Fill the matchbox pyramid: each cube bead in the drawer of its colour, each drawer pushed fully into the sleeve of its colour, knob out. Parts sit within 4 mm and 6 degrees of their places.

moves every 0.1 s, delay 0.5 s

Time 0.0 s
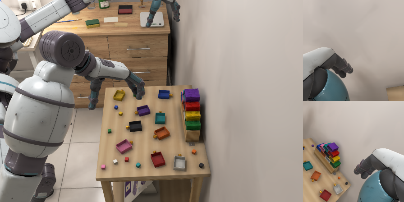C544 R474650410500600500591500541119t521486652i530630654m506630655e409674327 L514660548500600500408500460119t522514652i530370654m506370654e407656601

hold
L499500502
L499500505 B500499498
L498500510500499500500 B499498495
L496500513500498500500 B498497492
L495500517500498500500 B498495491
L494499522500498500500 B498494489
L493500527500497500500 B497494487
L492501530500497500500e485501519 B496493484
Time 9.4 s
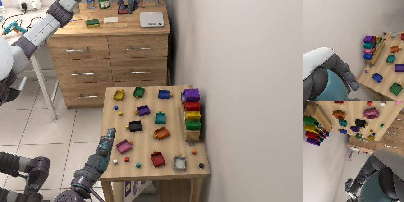C544 R469681402541434563490566575003t522541652i524575654m509554591e360726281 L472655572500600500416500555020t522461653i530423654m506420654e379683611

R504505528515495536500
R504505528515495536500
R504505527515495536500
R503505526514497536500
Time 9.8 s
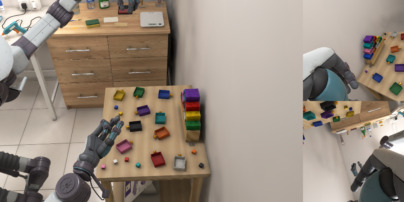C544 R472682413566446552463536585011t521536653i523580655m508554593e370726284 L472655572500600500416500555024t521464653i530419654m506420654e379683611

R503505525514498537500
R503504525513500537500
R504505525512502537500e528483511
R502506525510504537500e530485514
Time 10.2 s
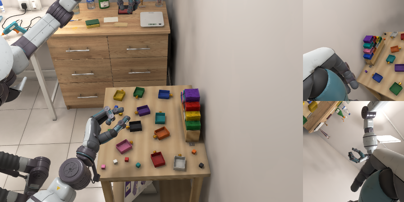C544 R475686427585479548449486585011t521536653i523580655m509554593e380722286 L472655572500600500416500555024t521464653i530419654m506420654e379683611

R500507525508506538500
R497508524505508538500
R494509523503510537500
R490511521500513537500
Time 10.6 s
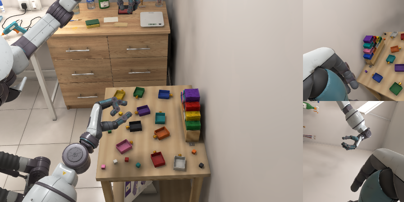C544 R476689436586512550462449578011t521536653i523580655m509554593e391715290 L472655572500600500416500555024t521464653i530419654m506420654e379683611

R486513520498515537500e540479530
R481515519496517535500e541475536
R478517518494520533500e542474540
R475520517492523530500e544474549
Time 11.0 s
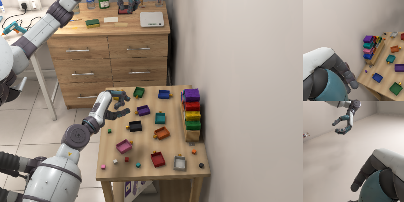C544 R476695448568556547509430570011t521536653i523580655m509554593e405708297 L472655572500600500416500555024t521464653i530419654m506420654e379683611

R474524517490526528500e544473554
R472531517488530523500e544474561
R473537516487532518500e542481567
R478546514489528511500e532486559
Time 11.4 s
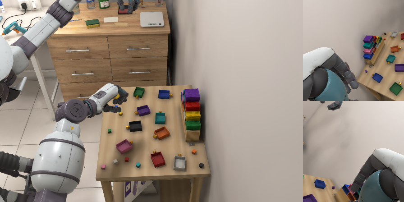C544 R470701455542583536552445566011t521536653i523580655m509554593e421701310 L472655572500600500416500555024t521464653i530419654m506420654e379682611

R486552511491521506500e519475543
R495548506495511502500e508479521
R502540501e502497507
R505531498500499500500 L500500499
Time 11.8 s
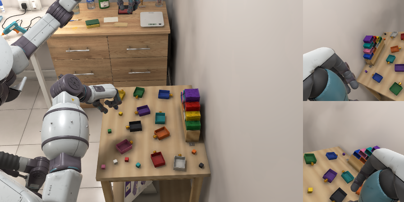C544 R456713461508599513591487540011t521536653i523580655m509554593e438690331 L472655572500600500416500555024t521464653i530419654m506420654e378682611

R506523498501497500500
R504512499
hold
hold
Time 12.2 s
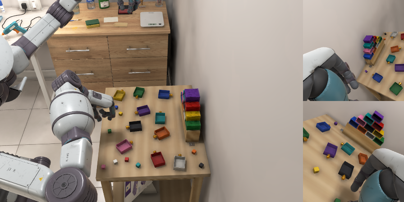C544 R449731465500600500599500511011t521536653i523580655m509554593e447683349 L472656572500600500416500555024t521464653i530419654m506420654e379682611

hold
hold
R501504501500499500500
R502509502
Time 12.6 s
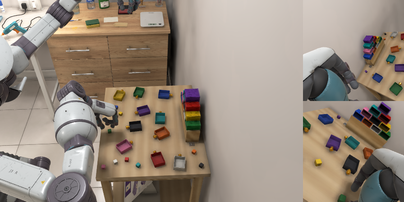C544 R451744464499600500599501512011t521536653i523580655m509554593e447688347 L472656572500600500416500555024t521464653i530419654m506420654e378683611

R502513502500498500500
R501514502t500503500i500498500
R501514501t500506500i501495500
R500511501t500506500i501495500e501503502
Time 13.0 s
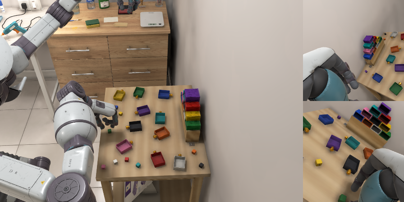C544 R451743465500600500599500513011t521536653i523580655m509554593e447688347 L472655572500600500416500555024t521464653i530419654m506420654e378683611

R500506500t500505500i501495500
Rt500505500i501495500
Rt500503499i500497499m500500499
Rt500505498i500495498m500499496
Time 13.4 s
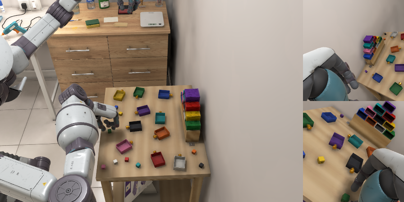C544 R451747465499600500599501515011t521536653i523580655m509554593e447691347 L472656572500600500416500555024t521464653i530419654m506420654e378683611

hold
Rt501506499i501494499m500500496
Rm500500496
Rm500500496
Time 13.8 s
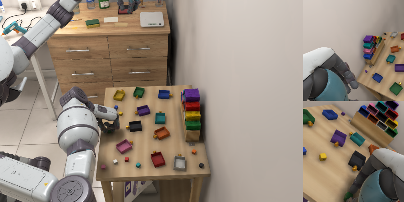C544 R452751466500600500599500515002t522542654i524574655m509554593e447692347 L472656572500600500416500555024t521464653i530419654m506420654e379683611

R500501500499500500500t500502499
R500496500t500498500i500502500m500500501
R500489500t500491501i499508501m500500503
R499482499500499500500t499488501i498512501m500501506
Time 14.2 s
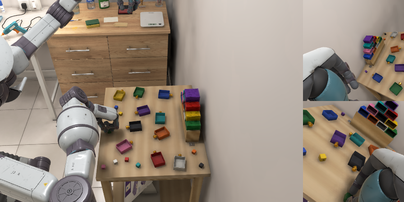C544 R451751466500600500599500515000t521545652i524571654m509553589e447692347 L472655572500600500416500555024t521464653i530419654m506420654e379683611

R499481498500497500500t499490501i498510501m500501506
R499488497500496500500m500500503
R500496496500495500500m500500502 L500500500
R500500496i500501500
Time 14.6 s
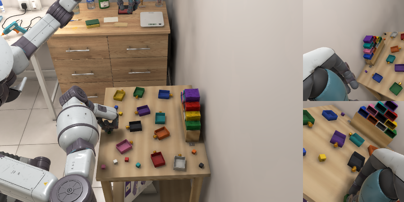C544 R452750465500600499599500515000t522548652i525568654m509554586e447691348 L472656572500600500416500555024t521464653i530419654m506420654e379683611

hold
hold
hold
R500505502500498500500
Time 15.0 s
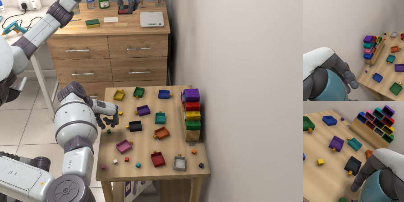C544 R451743465500600499598500518010t521537653i523580655m509554592e446688346 L472655572500600500416500555024t521464653i530419654m506420654e379683611

R499510504500496500500e500503499
R499516505500494500500e500508499
R499518505501494500500t500502500i500498500e499510498
R499517503t500505500i500495500
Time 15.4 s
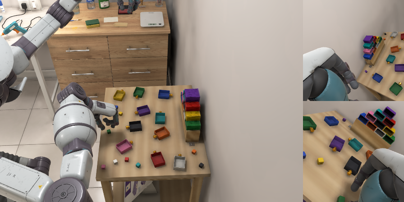C544 R451743464500600499598500521011t521536653i523581655m509554593e445688344 L472656572500600500416500555024t521464653i530419654m506420654e379683611

R500513501500499500500t500505500
R500507500t501505500i501495500
Rt501505500i501495500
Rt500502500i500497500
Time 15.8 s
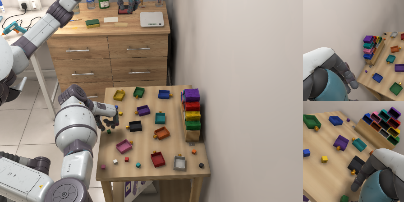C544 R451747465500600499597500526011t521536653i523581655m509554593e445690344 L472655572500600500416500555024t521464653i530419654m506420654e379682611

Rt500503499i500496499m500500498
Rt501505498i501495498m500499496
hold
Rt501508498i501493498m500500496
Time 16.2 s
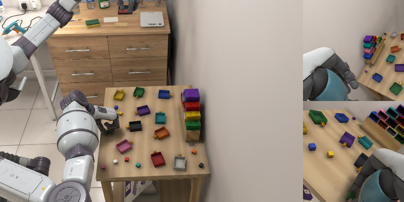C544 R451752466500600499596500529004t521541653i524576655m509554593e445693344 L472656572500600500416500555024t521464653i530419654m506420654e378683611

Rm500500496
R500499500m500500496
R500494500m500500496
R500487501
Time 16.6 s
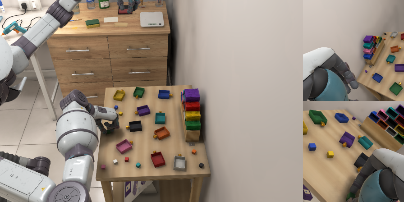C544 R451752466500600499596500529003t521541654i524574655m509554592e445693344 L472655572500600500416500555024t521464653i530419654m506420654e378683611

R503480507500499500500m500500497
R508477516500497500500
R515483529500495500500m500501498e510489523
R520491541500494500500e514493532
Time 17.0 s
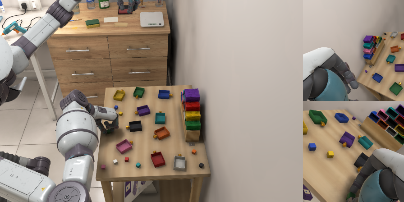C544 R451752466500600499596500529001t522542653i524574655m509554586e445693344 L472656572500600500416500555024t521464653i530419654m506420654e378683611

R524496547500493500500e515497538
R525496549501492500500e513499539
R525498549501492500500e511499539
R525499549501492499500
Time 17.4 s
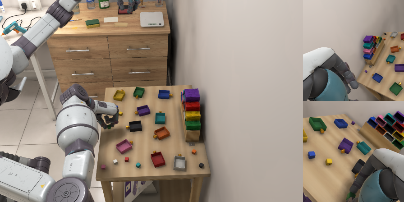C544 R452745469500600499595500531001t522542653i524574655m509554583e446690346 L472655572500600500416500555024t521464653i530419654m506420654e378683611

R525501550501492499500
R525503550501492499500e508505541
R526504550501492499500e507504541
R525504549501492499500e505505541
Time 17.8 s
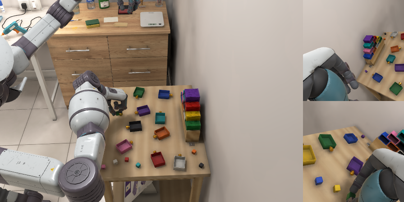C544 R461742488499600499592501540002t522542653i524574655m509555582e452687362 L472656572500600500416500555024t521464653i530419654m506420654e379683611

R523505545501493499500e503507539
R520503540501494499500e501505534
R514504529501495499500e500505524
R510503518
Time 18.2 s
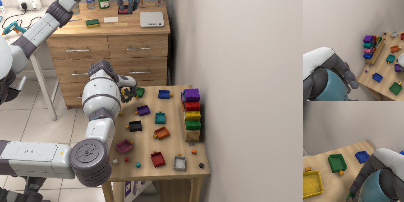C544 R470742507499600499587502549002t522542653i524574655m509555582e456688380 L471656572500600500416500555024t521464653i530419654m506420654e378682611

R505502507501499499500
hold
hold
R500500500
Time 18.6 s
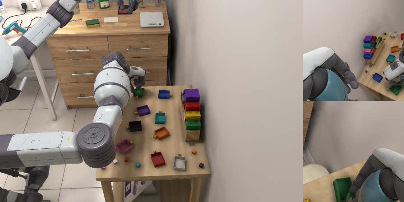C544 R480744527499600498581502559002t522542653i524574655m509555582e457690397 L472655572500600500416500555024t521464653i530419654m506420654e379682611

hold
R500503500
R501507499
R501510499
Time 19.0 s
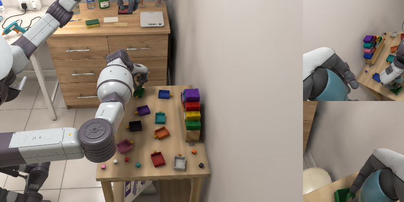C544 R483745533500600499579501562002t522542653i524574655m509555582e457691401 L472656572500600500416500555024t521464653i530419654m506420654e378682611

R501511499t500505499i501495499m500500499
R501510500t500502500i500498500m500500499
R501508500t500499500i500501500m500500501
Rm500500501
